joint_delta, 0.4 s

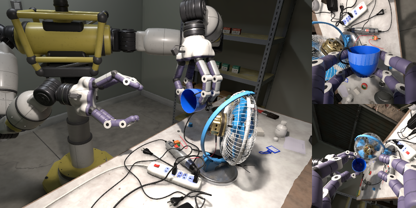R joints 37 -4 -43 102 -133 42 -40, 681 338 952, 34 94 -1, 39 -15 -91, 93, tips 29 -59 235, 29 59 235, -29 59 235, -29 -59 235. L joints 93 76 -69 115 -94 98 -119, 644 595 950, 33 5 -94, -87 -38 -32, 86, tips 30 55 234, 29 -57 234, -29 -44 234, -29 42 233. Torso joints 459. Camera 1393 281 1273, -89 18 -41, 17 98 5

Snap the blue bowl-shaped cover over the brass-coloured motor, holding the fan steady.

R499500500501500499500501t500500501i500500500m500500500r500500500 L518448501465505557656485t500470493i500544488m500540486r500461486
